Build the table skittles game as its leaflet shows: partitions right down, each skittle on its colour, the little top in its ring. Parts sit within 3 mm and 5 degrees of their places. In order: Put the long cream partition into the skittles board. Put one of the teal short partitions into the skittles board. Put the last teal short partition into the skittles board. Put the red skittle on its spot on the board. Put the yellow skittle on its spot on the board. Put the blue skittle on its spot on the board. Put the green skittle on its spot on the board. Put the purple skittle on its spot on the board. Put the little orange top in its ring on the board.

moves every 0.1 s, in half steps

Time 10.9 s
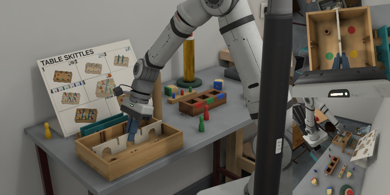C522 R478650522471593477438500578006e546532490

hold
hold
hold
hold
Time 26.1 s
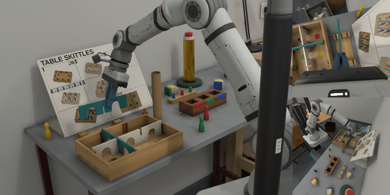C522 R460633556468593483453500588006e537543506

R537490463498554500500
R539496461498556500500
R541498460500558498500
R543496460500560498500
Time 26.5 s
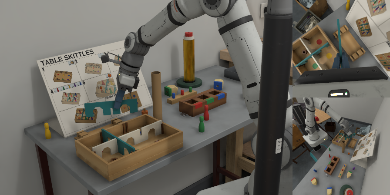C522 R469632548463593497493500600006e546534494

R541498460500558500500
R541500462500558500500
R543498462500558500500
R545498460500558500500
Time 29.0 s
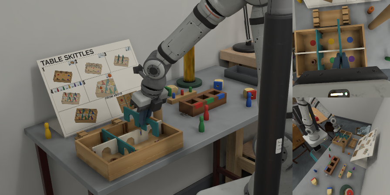C522 R491638527478593529578499563006e564524470

R498524500
R500528500
R500532500
R500538500
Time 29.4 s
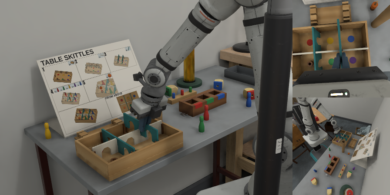C522 R491644527477593529578499563006e560525473

R500540500
R500534500
R500524500
R502512500
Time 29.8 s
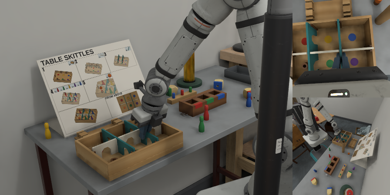C522 R491650527477593529578499563006e556526476

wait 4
R500500500
hold
hold
hold
R500500500500500500517
hold
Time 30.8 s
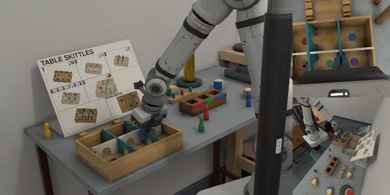C522 R491650527477593529578499563008e556526476

hold
hold
hold
hold
R500492500
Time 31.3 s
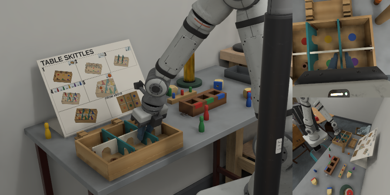C522 R491651527477593529578499563023e556526476

R500474500
R504456502
R513446509500502500500
R530450524500506500515
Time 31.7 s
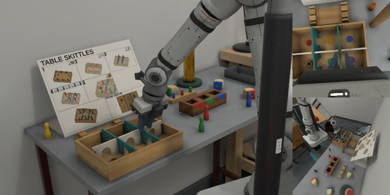C522 R492641528478593530578499562023e561525472

R556464543500510500500
R577480558502516500500
R588490567502520500500
R590494571502520500500
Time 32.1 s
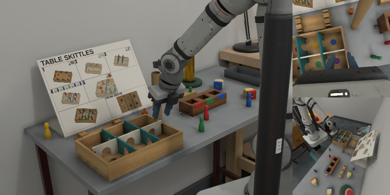C522 R508637540481593532585499553038e569524470

R593496572502520500500
R594496570502522500500
R594496570502522500500
R592496570502522500500
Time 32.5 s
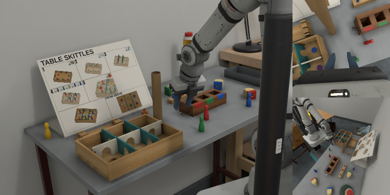C522 R527637555485592535592500539038e572523471

R592498570502522500500
R592498570502522500500
R588500569502520500500
R578504562500516500500
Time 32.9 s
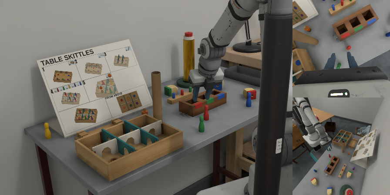C522 R545636569489592538597501526038e573524477

R556510545
R535514531502504498500
R515514517
R503512508
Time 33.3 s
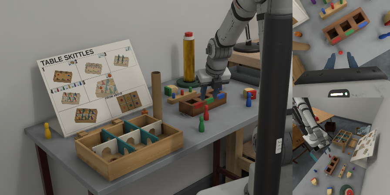C522 R552639575491592538597500523038e573525483

R500506502
R500502500
hold
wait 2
R496514500
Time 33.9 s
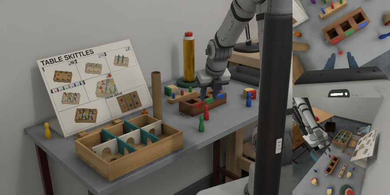C522 R551640575491592538597500523038e573525483

R492528501500500498500
R492540505
R495542508
R497538510
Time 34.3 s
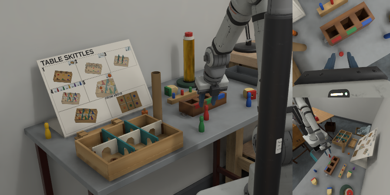C522 R550647576492592538597499523038e571527489

R497528508
R498512504
hold
hold
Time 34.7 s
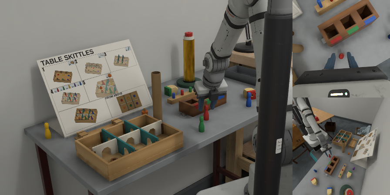C522 R550650577492592538597499523038e570528493

R500500500498500500463
hold
R500500500500500500500
hold
